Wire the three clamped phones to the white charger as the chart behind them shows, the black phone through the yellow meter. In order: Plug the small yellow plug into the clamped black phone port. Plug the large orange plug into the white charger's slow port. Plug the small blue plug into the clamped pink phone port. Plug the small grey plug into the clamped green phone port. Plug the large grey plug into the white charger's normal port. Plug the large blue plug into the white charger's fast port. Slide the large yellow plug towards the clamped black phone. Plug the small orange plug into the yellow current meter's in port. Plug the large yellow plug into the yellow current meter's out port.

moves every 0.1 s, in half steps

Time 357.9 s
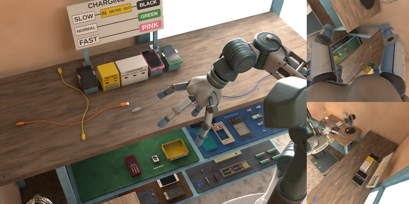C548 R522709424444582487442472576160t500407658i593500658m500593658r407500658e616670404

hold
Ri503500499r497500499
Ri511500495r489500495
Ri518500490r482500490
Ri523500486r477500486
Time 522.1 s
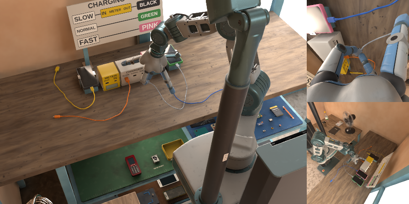C548 R497759521476596512455499411012t500486657i618500644m500517657r383500644e565660480

R534470579508490516500
R528472577508492516500
R507486566505494513500
R483498554504496509500
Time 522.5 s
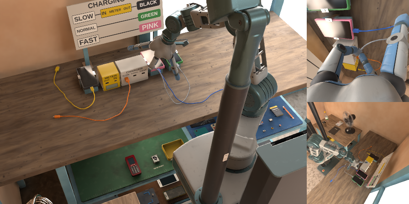C548 R501754536465593515460500408012t500486657i618500644m500517657r383500644e571661483

R467508537
R469510521
R481506507
hold
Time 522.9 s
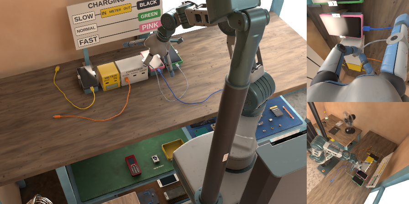C548 R496755541463592515461499408012t500486657i618500644m500517657r383500644e567663488

R500500500
hold
hold
hold
R499502498500498500500
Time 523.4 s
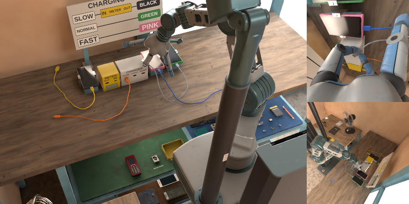C548 R496756541463592515461500408012t500486657i618500644m500517657r383500644e567663488

R497504499
R498506501
R500508500
R500508500t500502499
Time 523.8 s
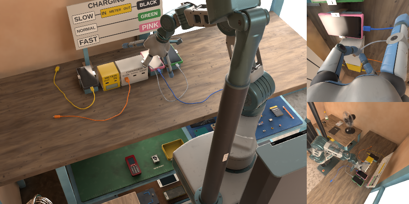C548 R495757541463592515461500408012t500486657i618500644m500517657r383500644e566664488

R500508500
R500508500
R502508499
R504508499
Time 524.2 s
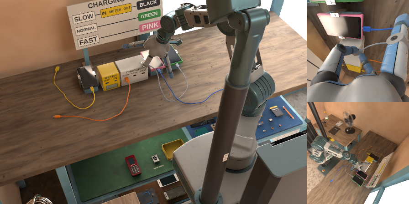C548 R495758541463592515461500408012t500486657i618500644m500517657r383500644e566664488

hold
R502508499
hold
R502508499
hold
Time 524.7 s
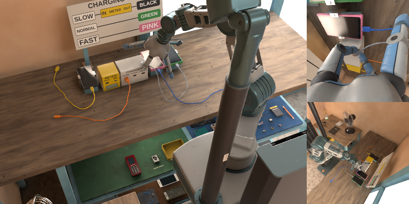C548 R495758541463591515461500408012t500486657i618500644m500517657r383500644e566664488

hold
hold
R504508499
hold
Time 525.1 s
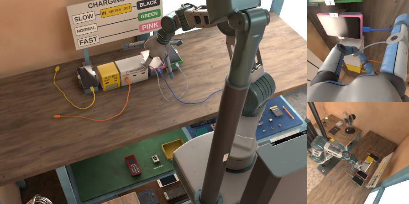C548 R496758541463591515461500408012t500486657i618500644m500517657r383500644e566664488

hold
hold
R503510501
hold
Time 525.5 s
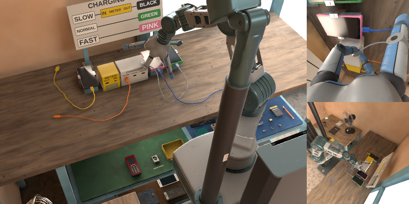C548 R496758541463591515461500408012t500487657i618500644m500518657r383500644e566664488

hold
hold
R500510500499500498500
hold
hold
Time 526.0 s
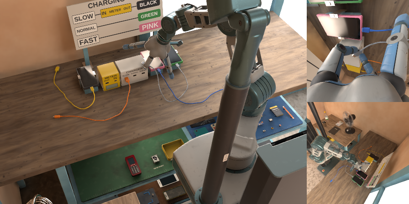C548 R496758541463591516461500408012t500487657i618500644m500518657r383500644e566664488

R502510499
hold
hold
hold
hold
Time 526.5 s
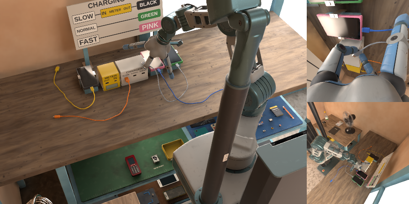C548 R496758541463591516462500408012t500487657i618500644m500518657r383500644e566664488

R504510500
hold
hold
R503506501
